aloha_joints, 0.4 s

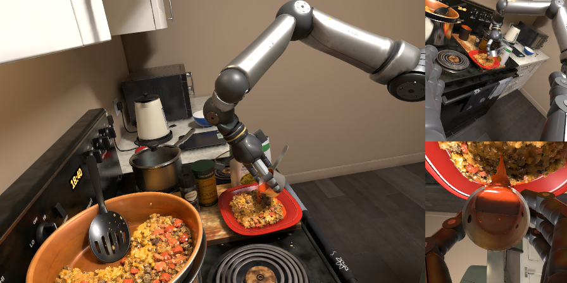R joints -31 129 1 86 -69 63 -129, 408 -492 1022, -25 42 -87, -70 -70 -14, 61, tips 0 -40 145, 23 35 147, 0 39 147, -23 32 146. L joints 123 65 -124 117 13 42 -149, 484 65 1259, -1 -100 -7, -93 -1 36, 126, tips 0 76 145, 23 -74 147, 0 -74 147, -23 -74 147. Torso joints 716. Camera 974 -184 1425, -69 -60 -39, -61 78 -12
[2.150, 1.139, -2.164, 2.045, 0.225, 0.734, -2.596, 1.00, 0.000, 0.076, 0.145, 0.023, -0.074, 0.147, 0.000, -0.074, 0.147, -0.023, -0.074, 0.147, -0.549, 2.248, 0.023, 1.495, -1.198, 1.102, -2.251, 0.48, 0.000, -0.040, 0.145, 0.023, 0.035, 0.147, 0.000, 0.039, 0.147, -0.023, 0.032, 0.146, 0.716]

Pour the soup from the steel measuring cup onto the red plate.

[2.150, 1.140, -2.164, 2.046, 0.224, 0.734, -2.596, 1.00, 0.000, 0.076, 0.145, 0.023, -0.074, 0.147, 0.000, -0.074, 0.147, -0.023, -0.074, 0.147, -0.616, 2.291, -0.005, 1.433, -1.184, 1.208, -2.294, 0.37, 0.000, -0.027, 0.143, 0.023, 0.027, 0.146, 0.000, 0.026, 0.145, -0.023, 0.029, 0.146, 0.716]
